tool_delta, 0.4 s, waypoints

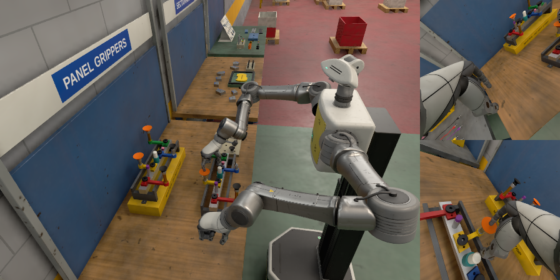R -42 954 1088, 0 100 1, -91 0 -42, 41, tips 12 11 134, 18 89 136, 7 47 80, -10 43 71. L -27 801 556, 0 100 0, 92 0 -38, 26, tips 14 -21 134, 16 -80 136, 7 -47 80, -11 -44 71. Base. Camera 1134, -3 58 81, 100 5 0

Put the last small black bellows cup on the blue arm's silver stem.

R496496492500500500498t500503500i498498499m500500500r500500500 L500501500500500500501t500500500i499500500m500500500r500500500 B500500500
